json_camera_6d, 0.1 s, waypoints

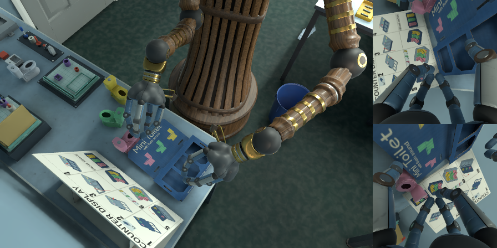R -165 29 982, -25 96 14, -12 11 -99, 106, tips 0 -110 179, 15 0 179, 0 15 179, -15 0 179. L 7 173 939, -80 44 40, 14 -52 84, 100, tips 0 105 180, 15 0 179, 0 -15 179, -14 0 179. Camera 1007, 2 -47 -88
{"right": {"position": [-0.165, 0.029, 0.982], "rotation": [0.961, 0.261, -0.091, -0.123, 0.109, -0.986], "gripper": 0.106, "thumb": [0.000, -0.110, 0.179], "index": [0.015, 0.000, 0.179], "middle": [0.000, 0.015, 0.179], "ring": [-0.015, 0.000, 0.179]}, "left": {"position": [0.007, 0.173, 0.939], "rotation": [-0.581, -0.730, -0.360, 0.137, -0.524, 0.840], "gripper": 0.100, "thumb": [0.000, 0.105, 0.180], "index": [0.015, 0.000, 0.179], "middle": [0.000, -0.015, 0.179], "ring": [-0.014, 0.000, 0.179]}}

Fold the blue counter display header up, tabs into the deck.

{"right": {"position": [-0.162, 0.028, 0.976], "rotation": [0.961, 0.252, -0.111, -0.140, 0.097, -0.985], "gripper": 0.105, "thumb": [0.000, -0.110, 0.179], "index": [0.015, 0.000, 0.179], "middle": [0.000, 0.015, 0.179], "ring": [-0.015, 0.000, 0.179]}, "left": {"position": [0.006, 0.176, 0.944], "rotation": [-0.582, -0.742, -0.333, 0.129, -0.489, 0.863], "gripper": 0.105, "thumb": [0.000, 0.110, 0.179], "index": [0.015, 0.001, 0.179], "middle": [0.000, -0.015, 0.179], "ring": [-0.015, 0.000, 0.179]}}
